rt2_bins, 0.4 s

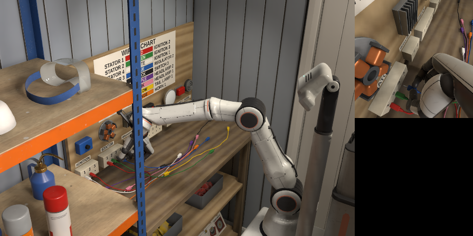R 737 161 49, 42 40 -82, 7 -91 -40, 0, tips 25 53 155, 26 80 157, 9 64 89, -14 61 79, -31 60 72. Base. Camera -291 1284 1011, 50 -74 -45, -83 -56 1

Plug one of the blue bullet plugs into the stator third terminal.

0 135 128 128 128 128 129 255 128 128 128 128 128 128 128 128 128 128 128 128 128 128 128 128 128 128
